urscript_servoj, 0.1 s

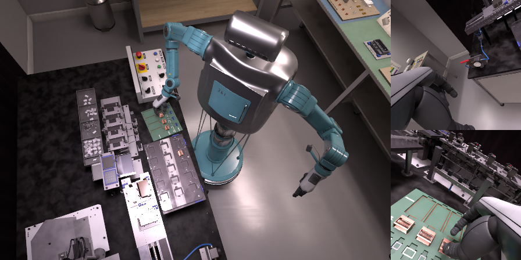R joints -41 54 -22 108 -36 -36 123, 198 -371 223, 13 22 -97, 84 -54 -1, 8, tips 15 30 124, 15 63 125, 7 44 72. L joints -29 40 61 136 68 -92 1, 265 465 555, 0 0 -100, -100 -1 0, 39, tips 15 -10 124, 15 -84 125, 6 -44 74. Torso joints 450. Base. Camera 783 209 1634, -39 -22 -89, -58 81 6
servoj([-0.7140, 0.9355, -0.3872, 1.8772, -0.6262, -0.6250, 2.1486]) # right
rq_move(234) # right
set_thumb([0.015, 0.030, 0.124]) # right
set_index([0.015, 0.063, 0.125]) # right
set_middle([0.007, 0.044, 0.072]) # right
servoj([-0.5004, 0.7036, 1.0578, 2.3764, 1.1841, -1.6034, 0.0136]) # left
rq_move(151) # left
set_thumb([0.015, -0.010, 0.124]) # left
set_index([0.015, -0.084, 0.125]) # left
set_middle([0.006, -0.044, 0.074]) # left
set_torso([0.450])
set_base([0.000, 0.000, 0.0000])

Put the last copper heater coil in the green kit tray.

servoj([-0.7442, 0.9704, -0.3991, 1.9928, -0.5976, -0.7207, 2.1260]) # right
rq_move(246) # right
set_thumb([0.015, 0.033, 0.124]) # right
set_index([0.016, 0.060, 0.125]) # right
set_middle([0.007, 0.044, 0.074]) # right
servoj([-0.5005, 0.7031, 1.0582, 2.3757, 1.1844, -1.6032, 0.0125]) # left
set_thumb([0.014, -0.009, 0.124]) # left
set_index([0.015, -0.083, 0.125]) # left
set_base([0.000, 0.000, 0.0001])
